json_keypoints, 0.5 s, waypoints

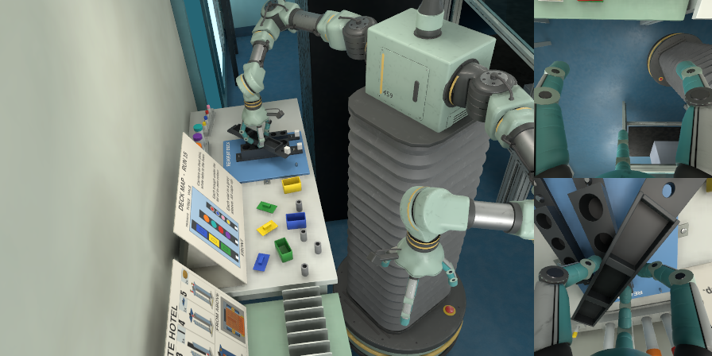R 308 -453 97, 0 0 -100, 97 24 0, 45, tips 0 -40 147, 21 17 144, -20 16 144. L 455 381 270, 0 0 -100, 0 -100 0, 142, tips 0 82 147, 71 -41 147, -71 -41 147. Base. Camera 962 723 1136, -36 -64 -67, -81 57 -11
{"right": {"points": [307.5, -452.7, 216.5, 276.2, -460.3, 96.4, 339.7, -444.8, 96.6], "thumb": [0.0, -39.6, 147.1], "index": [20.5, 16.6, 144.0], "middle": [-20.4, 16.2, 144.1]}, "left": {"points": [455.5, 381.3, 390.2, 455.3, 300.3, 270.2, 455.2, 462.4, 270.2], "thumb": [0.0, 82.0, 146.6], "index": [71.1, -41.0, 146.5], "middle": [-71.1, -41.1, 146.5]}, "base": [0.0, 0.0, 0.000]}

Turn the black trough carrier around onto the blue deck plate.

{"right": {"points": [327.3, -376.5, 217.2, 313.0, -397.3, 97.2, 341.7, -355.2, 97.3], "thumb": [0.0, -18.5, 141.4], "index": [15.5, 1.7, 140.0], "middle": [-15.4, 2.3, 140.1]}, "left": {"points": [455.8, 381.9, 389.9, 455.6, 300.7, 270.0, 455.6, 462.8, 269.8]}, "base": [-0.1, 0.2, 0.000]}
